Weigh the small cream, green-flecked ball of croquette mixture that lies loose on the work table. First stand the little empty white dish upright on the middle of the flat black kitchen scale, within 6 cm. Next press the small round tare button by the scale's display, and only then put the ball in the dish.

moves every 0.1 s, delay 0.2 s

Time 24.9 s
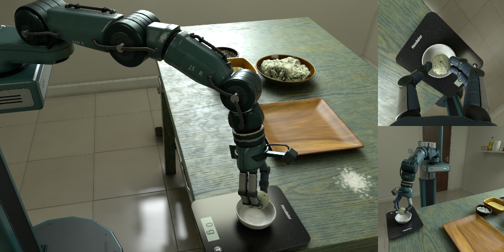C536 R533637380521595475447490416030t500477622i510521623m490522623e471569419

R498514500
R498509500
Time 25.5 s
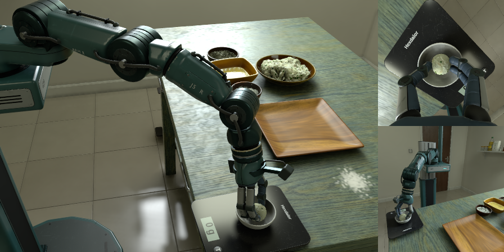C536 R533645380521595475447490416030t500477622i510521623m490522623e471574418

hold
hold
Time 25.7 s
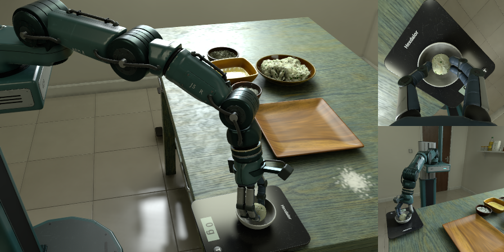C536 R533645380521595475447490416030t500477622i510521623m490522623e471574418

Rm500499500
Rt500499500i500501500m500501500
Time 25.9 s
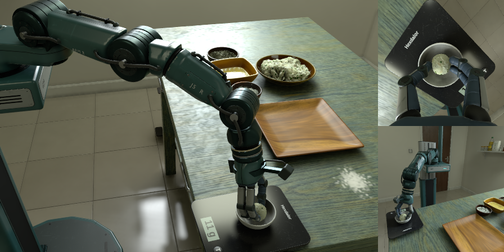C536 R533645380521595475447490416030t500477622i510521623m490522623e471574418

Rt500498500i500503500m500502500
Rt500497500i500504500m500503500
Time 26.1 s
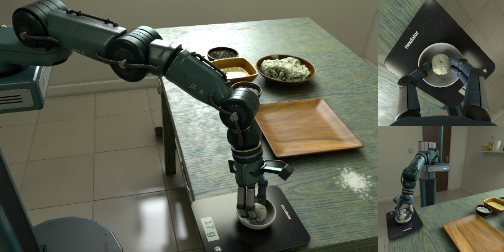C536 R533645380521595475447490416030t500477622i510521623m490522623e471574418

hold
hold
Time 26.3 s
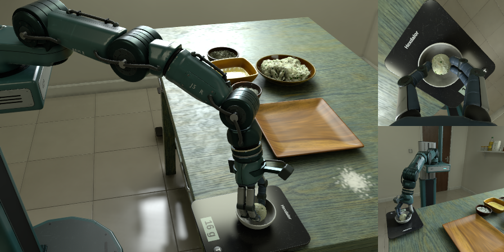C536 R533645380521595475447490416033t500476622i510523623m490523623e471574418

hold
hold
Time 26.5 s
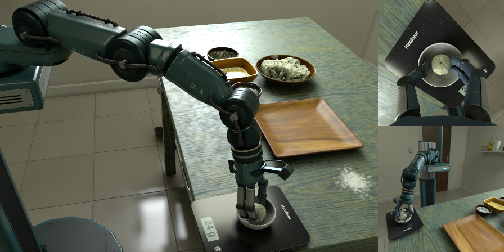C536 R533645380521595475447490416036t500474622i510525623m490525623e471574418

R498497501
R498489501
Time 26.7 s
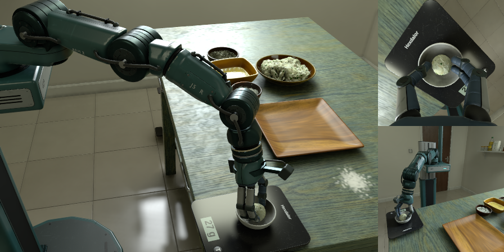C536 R533645380521595475447490416036t500474622i510525623m490525623e471574418

R498478501
R497465502
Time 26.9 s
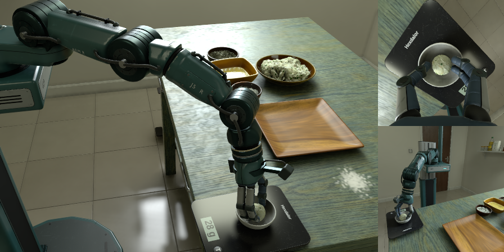C536 R533643380521595475447490416036t500474622i510525623m490525623e471573418

R496456504
R495453505
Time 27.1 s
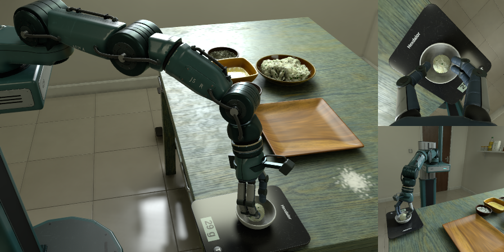C536 R533636380521595475447490416036t500474622i510525623m490525623e471567419

R495455505
R495464504
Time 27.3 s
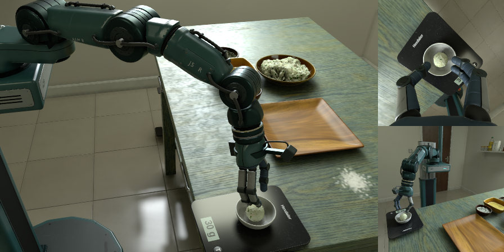C536 R533629381521595475447490416036t500474622i510525623m490525623e470559421

R496476502
R498488501
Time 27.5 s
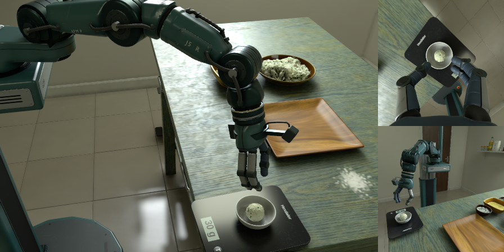C536 R532618382521595475447490416036t500474622i510525623m490525623e469554422

hold
hold
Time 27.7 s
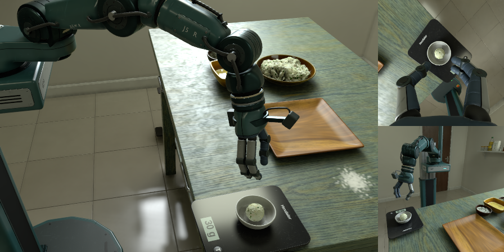C536 R531615382521595475447490416036t500474622i510525623m490525623e469552423

hold
hold
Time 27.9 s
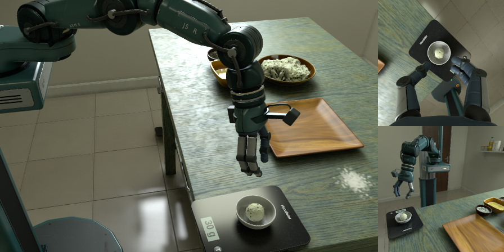C536 R531615382521595475447490416036t500474622i510525623m490525623e469553423

hold
hold
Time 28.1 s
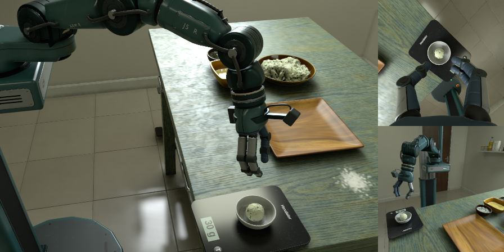C536 R531615382521595475447490416036t500474622i510525623m490525623e469553422

hold
hold
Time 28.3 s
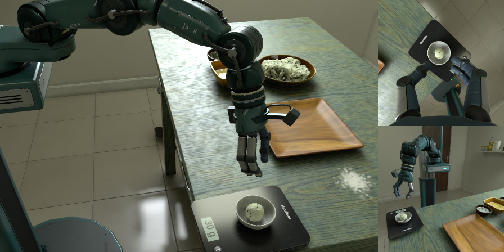C536 R531615382521595475447490416036t500474622i510525623m490525623e469553422

hold
hold
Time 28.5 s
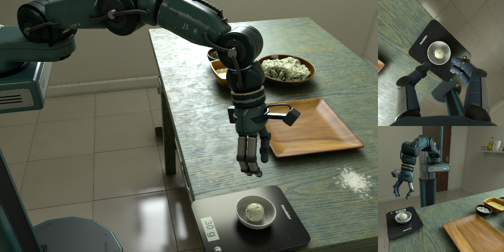C536 R531615382521595475447490416036t500474622i510525623m490525623e469553422

hold
hold
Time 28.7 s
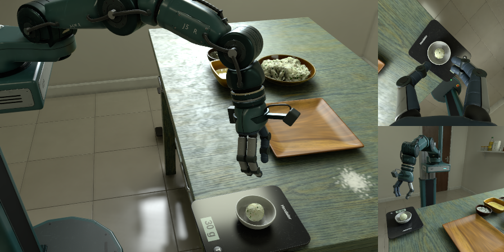C536 R531615382521595475447490416036t500474622i510525623m490525623e469553422

done
